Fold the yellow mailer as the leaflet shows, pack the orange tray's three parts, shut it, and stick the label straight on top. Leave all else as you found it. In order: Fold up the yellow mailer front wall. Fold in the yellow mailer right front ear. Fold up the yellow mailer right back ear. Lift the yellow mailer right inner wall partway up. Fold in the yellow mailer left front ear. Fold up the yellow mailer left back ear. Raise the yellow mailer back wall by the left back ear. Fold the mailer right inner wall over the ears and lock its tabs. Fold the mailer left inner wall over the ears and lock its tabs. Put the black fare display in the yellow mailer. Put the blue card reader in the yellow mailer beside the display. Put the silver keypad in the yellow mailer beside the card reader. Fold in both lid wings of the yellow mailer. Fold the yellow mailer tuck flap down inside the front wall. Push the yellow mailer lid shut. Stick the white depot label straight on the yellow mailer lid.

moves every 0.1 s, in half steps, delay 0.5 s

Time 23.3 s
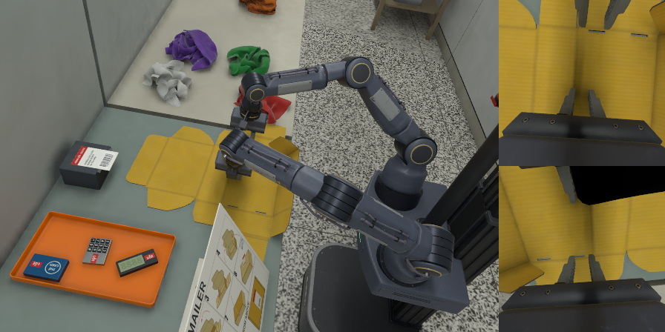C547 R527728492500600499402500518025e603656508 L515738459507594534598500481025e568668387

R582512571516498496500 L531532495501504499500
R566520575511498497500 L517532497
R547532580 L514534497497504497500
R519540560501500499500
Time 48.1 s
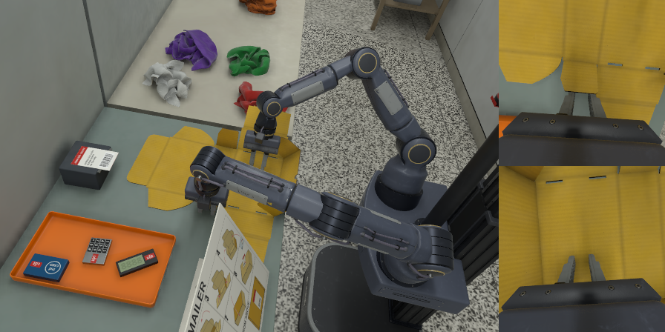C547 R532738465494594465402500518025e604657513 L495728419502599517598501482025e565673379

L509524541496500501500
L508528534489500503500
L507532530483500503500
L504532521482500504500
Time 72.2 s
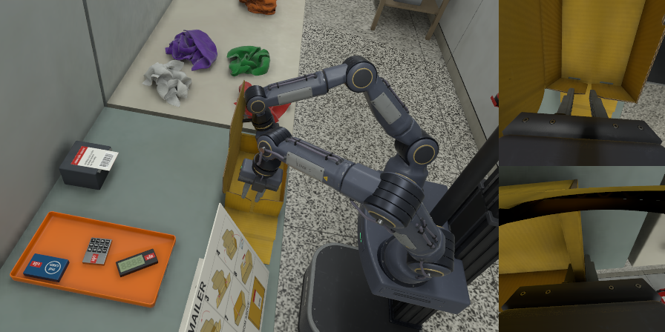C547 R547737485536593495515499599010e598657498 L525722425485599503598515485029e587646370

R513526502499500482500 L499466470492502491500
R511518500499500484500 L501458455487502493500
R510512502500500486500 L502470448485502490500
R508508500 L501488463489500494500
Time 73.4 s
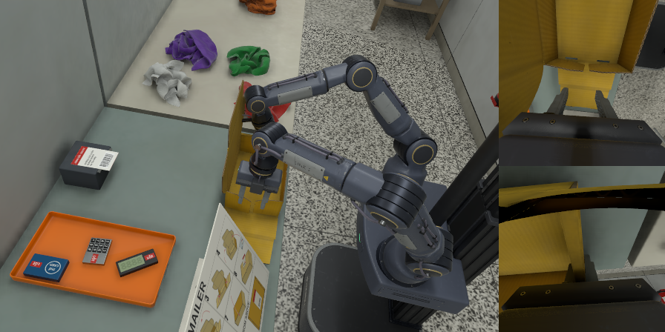C547 R546736485536593495515499599009e599657498 L525715414493599493598506483052e589645369

L503502503
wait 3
B503498499
B513492499
B526484500
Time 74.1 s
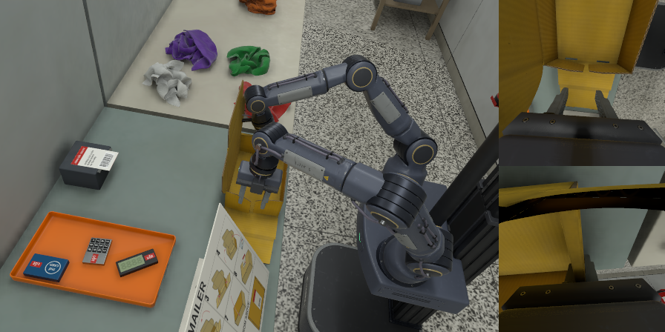C547 R546736485536593495515499599009e599656498 L525716415493599493598506483052e589645369

B538476500
B545472500
B547471500
B546472501
B540475500
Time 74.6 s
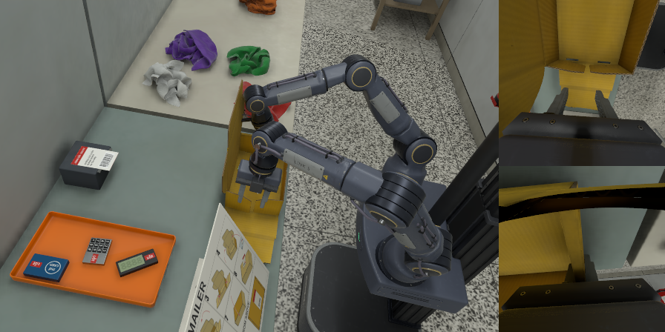C547 R543736489537593496514499599009e594657502 L521715419492599493598506482052e584645374

B529482500
B516490500
hold
hold
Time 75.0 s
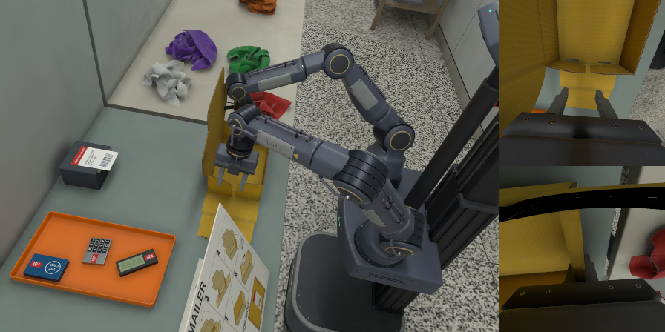C547 R527736504536593496514499599009e578656518 L506716433492599493598506482052e567645390

hold
hold
hold
hold
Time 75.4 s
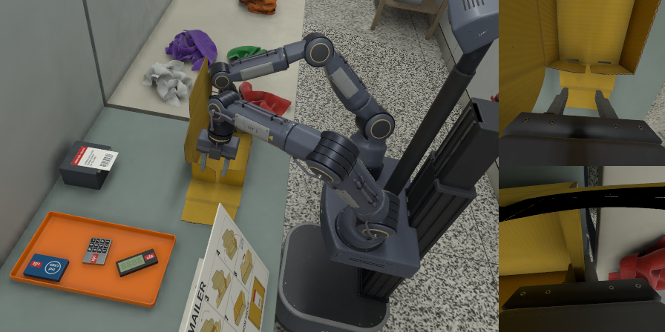C547 R518736513536593496514499599009e571656525 L497716442493599492598506482052e561645396

hold
R501502501500500500500 L496512470496500499500
L491526436494500497500
R501504499 L487536415492500497500
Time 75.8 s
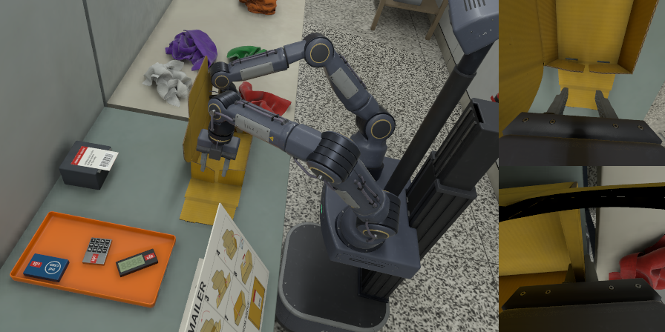C547 R519736512536593495515499599009e571656525 L497716442492599493598506482052e561645396

R503506497 L486542411492500497500
L483548411492500497500
L480552413494500497500
L483554425496500499500
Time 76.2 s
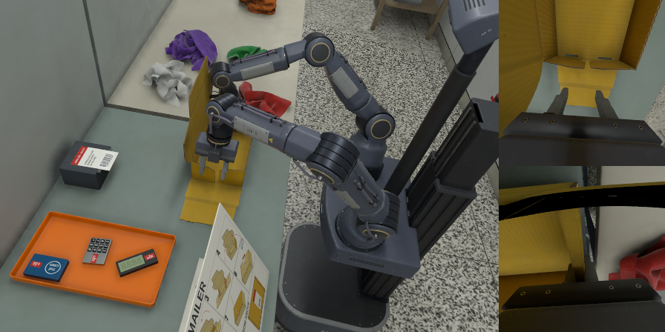C547 R518736513535594496515499599009e572656525 L495719433494599490598504482052e561645394

L487552440496500499500
L494546467
L499536490
L503520503
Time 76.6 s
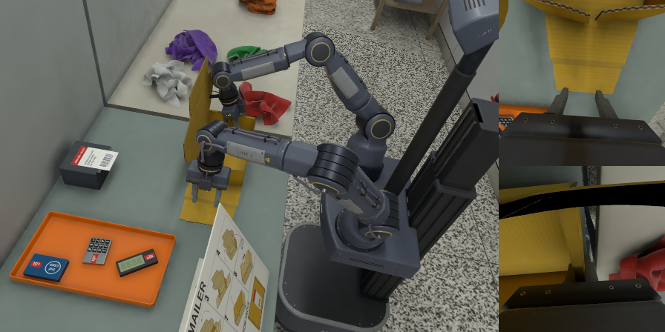C547 R518737512534594496515499599009e572656525 L492729416496599485598501482052e560648388

hold
hold
R504510499 L503502509
R504514499 L504500516500500503500
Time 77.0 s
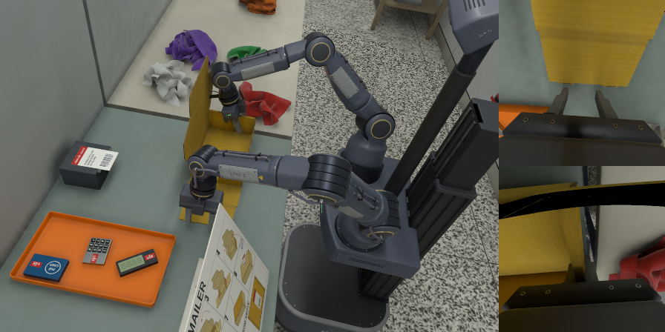C547 R518737512534594496515499599009e572656525 L490739408497599483598500482052e557651386

R506514500 L503496517503502509500
L500494511505504517500
L500492508505504523500
L500492508504502521500
L501494510504496513500
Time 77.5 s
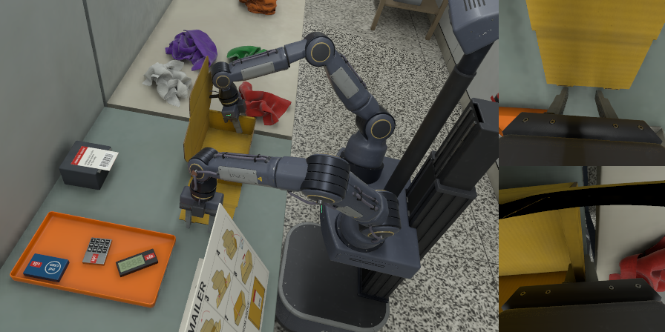C547 R518737512533594496515499599009e572656525 L490739408497598483598500482052e557651387

L503496511504490504500
L503498511513486502500
L503500509523488498500
L503500509526490492500
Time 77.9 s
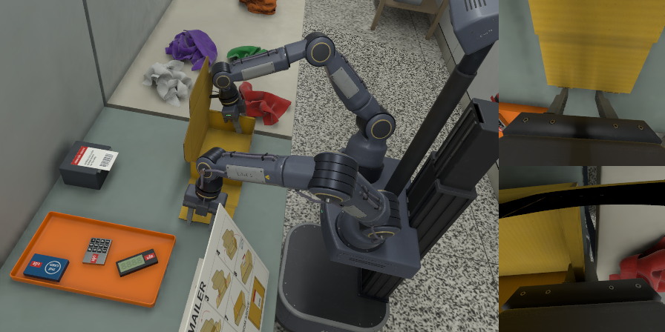C547 R518737512533594496515499599009e572656525 L490738409483597485597514481052e562647385

L503498509521494488500
L501488510513498490500
L501478510506500492500
L503472511504502490500
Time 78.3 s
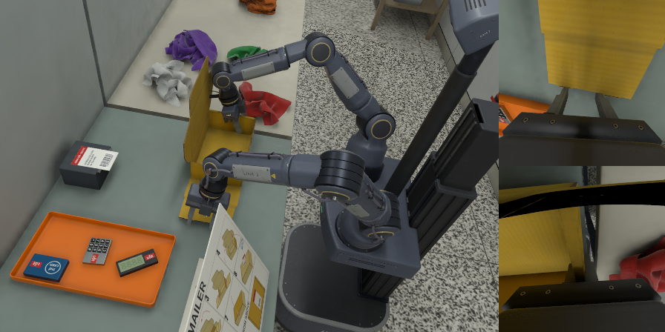C547 R518737512533594496515499599009e572656525 L490738409482598489598517490052e564647383

L503470514509504489500
L503468517509506489500
L504468518509506492500
L504476516506504494500
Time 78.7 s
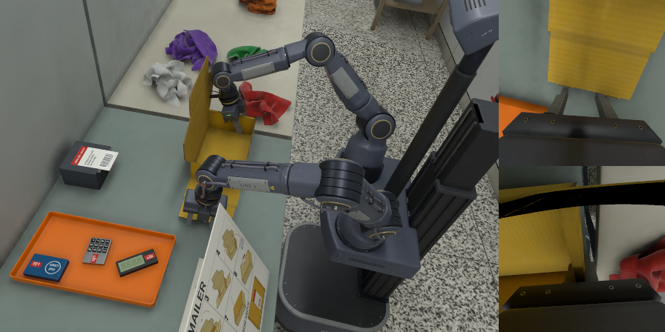C547 R518737512533594496515499599009e572656525 L490737409490599500599510495052e563649381

L503488509503502497500
hold
hold
L497476511506492497500
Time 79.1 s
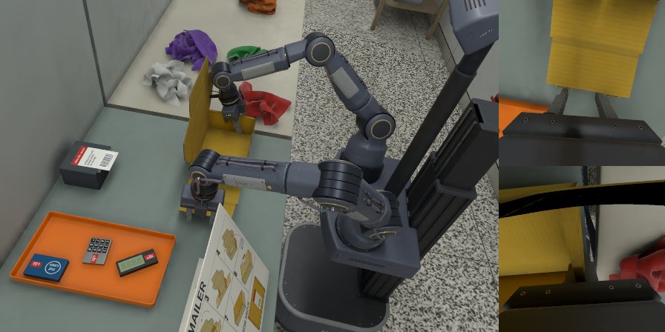C547 R518737512533594496515499599009e572656525 L490731411498600505600503491052e561650381

L493456518509486495500
L494458520509482495500
L500470517507480496500
L504476513509480497500
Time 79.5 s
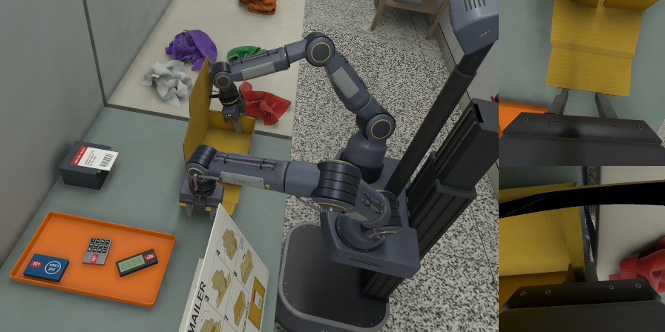C547 R518737512533594496515499599009e572656525 L491729412500600506599501490052e561650381

L504476513509480497500
R507514499 L503480514506482497500
L503482514506482497500
L504482516507480496500
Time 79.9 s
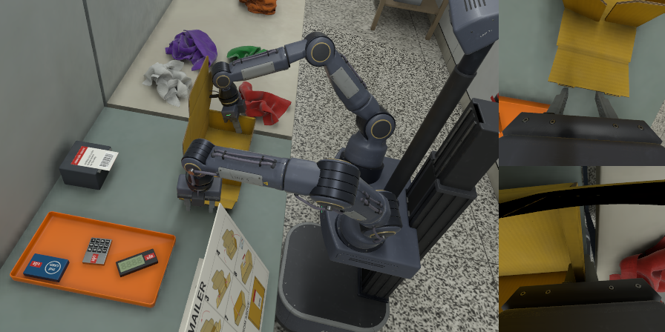C547 R518737512533594495516499599009e572656525 L490723414502599511600498500052e561650382

L504482516507480496500
L504482518507482496500
L505484520507482496500
L505484520507480496500
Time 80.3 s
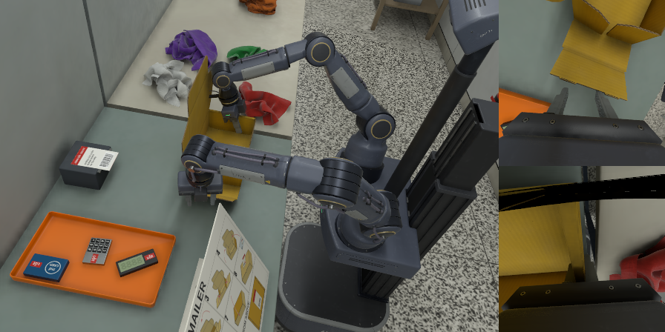C547 R518737512533594495516499599009e572656525 L490719416503599516599495513052e562649382

L505486520506480494500
L507486521507480493500
L508490523507482493500
L508490523506482494500
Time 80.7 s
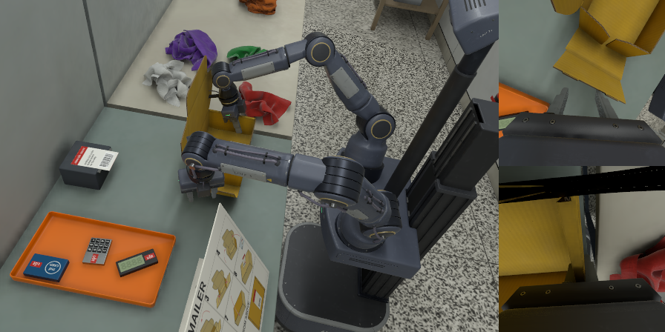C547 R518737512533594495516499599009e572656525 L491715419504598522596491526052e563648382

L508490523506482494500
L508492523506482494500
L507494521507482493500
L508496520507482493500
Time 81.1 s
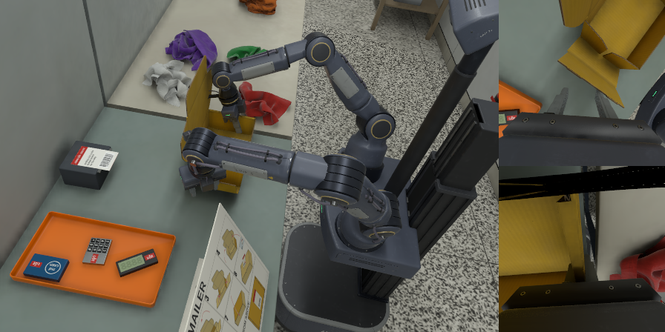C547 R518737512533594495516499599009e572656525 L492712423505596527591485539052e563647383

L509496524506480492500
L515502536507476490500e500500497
L517508547510472487500
L520506544507468485500
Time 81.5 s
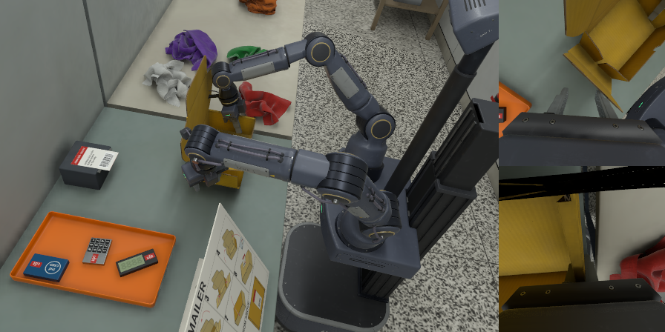C547 R518737512533594495516499599009e572656525 L494710428505594532583478551052e564646383

L519502540505466485500
L519502537500466486500
L520504539499468484500
L518504533497474486500
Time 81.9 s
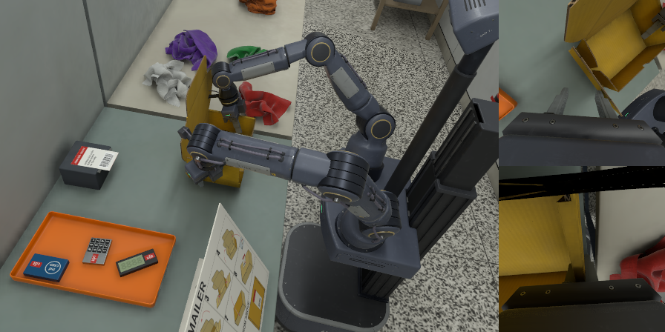C547 R518737512533594495516499599009e572656525 L496711434506592538573470561052e565646383

L515506524497480489500
L511506520497484489500
L512506519499484487500
L512508519497484489500
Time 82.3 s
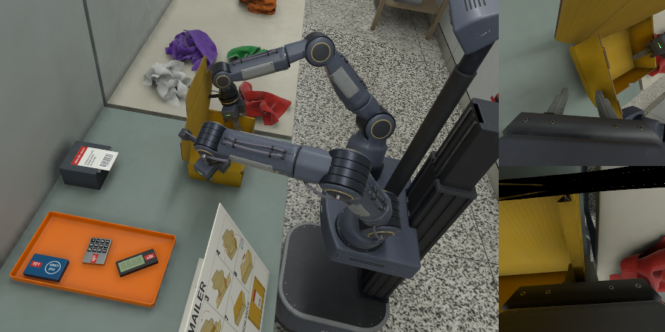C547 R518737512533594495516499599009e572656525 L500712443506591542552461576052e566644386

L512510516497486489500
L512512516497486489500
L514514514495484486500
L518522516488486481500
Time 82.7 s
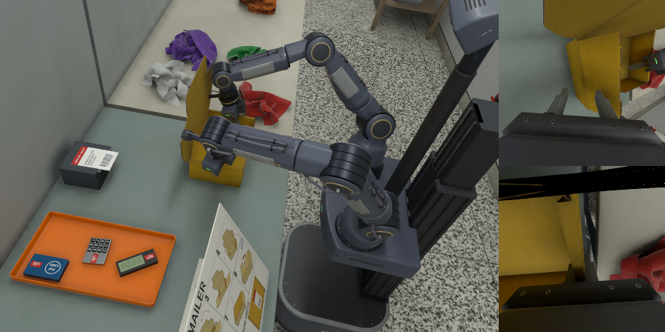C547 R518737512533594495516499599009e572656525 L502713447509591541535458584051e565644388

L519532517478488477500
L518538513471494475500
L514538509471502478500
L510530504475506485500
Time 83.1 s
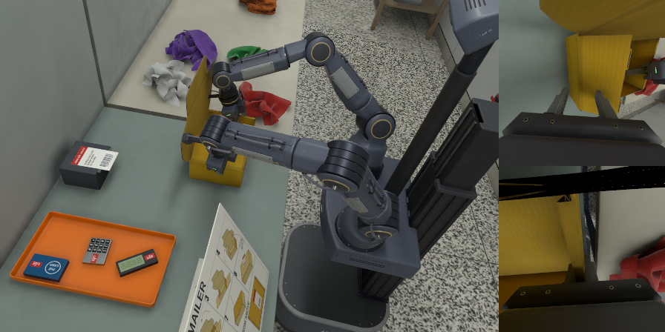C547 R518737512533594495516499599009e572656525 L505715451512590541521457588052e564644390

L507520502482506493500
L504510499
L504506499496502499500
hold
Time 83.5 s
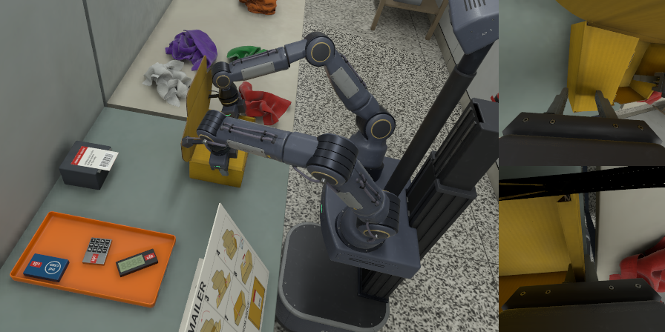C547 R518737512533594495516499599009e572656525 L508721454524593528508470595052e557648399

hold
L503512497492502497500
L504522499483506494500
L506532497473508490500
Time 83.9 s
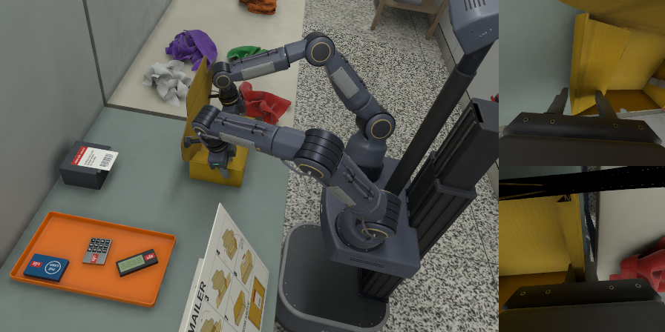C547 R518737512533594495516499599009e572656525 L509725454529594517510479597052e555649403

L504538493469510488500
L502540490478508491500
L499538487487506496500
L499524490
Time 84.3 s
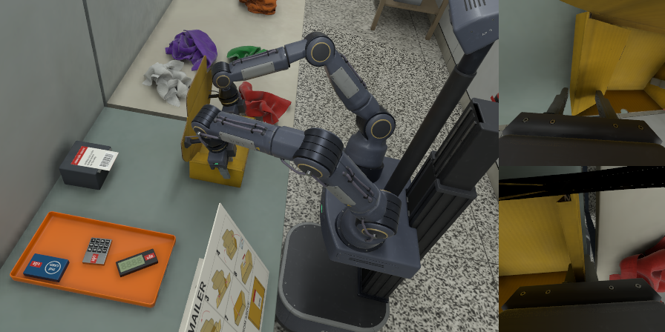C547 R518737512533594495516499599009e572656525 L509727454532594511511484598052e553651405

hold
hold
hold
L500500494499500499460
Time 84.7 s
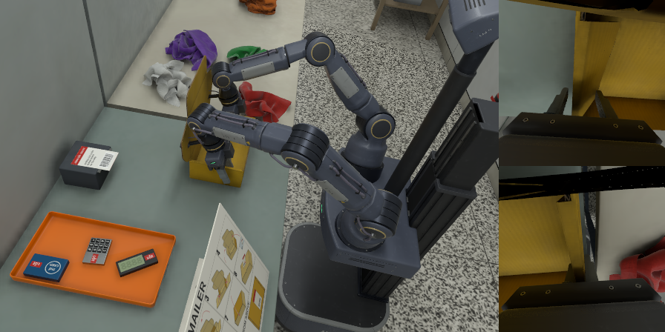C547 R518737512533594495516499599009e572656525 L509734453538592495516499599052e548656413

L499500490499500499460
L499498490500500500460
hold
L500498492503496500462
L499498490506494500500
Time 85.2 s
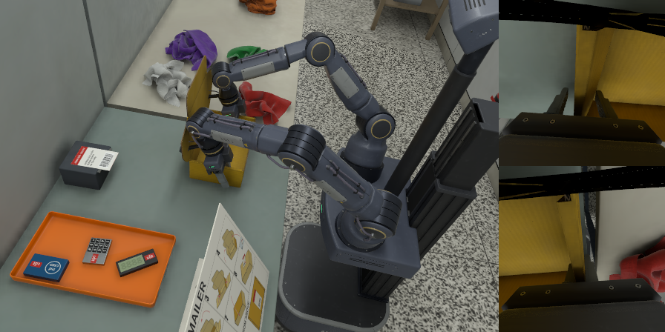C547 R518737512533594495516499599009e572656525 L509735452538592494516500599052e548657413

L499500496497498500500
L500500500490502501500
hold
R508514503
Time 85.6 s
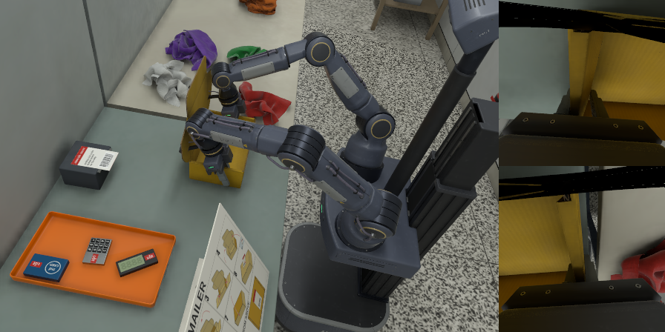C547 R518737512533594495516500599009e572656525 L509735452539592495516498599024e548656411

L501500504500500500500
hold
hold
hold
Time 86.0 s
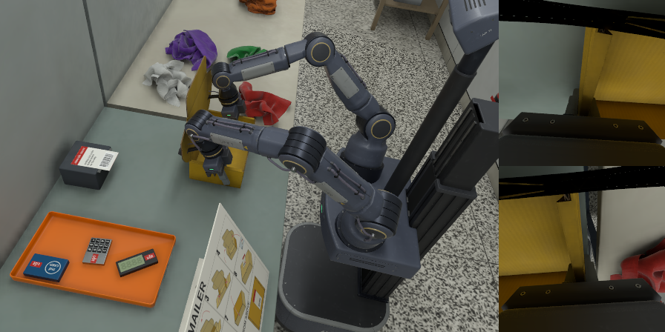C547 R518737512533594495516500599009e572656525 L509735450538592494516500599009e548656412

L501504501500500500508
L500510500
L501516499500500497500
L503524500500500494500
L504532499499500493500
L506538500497500491500
L507542499499500490500
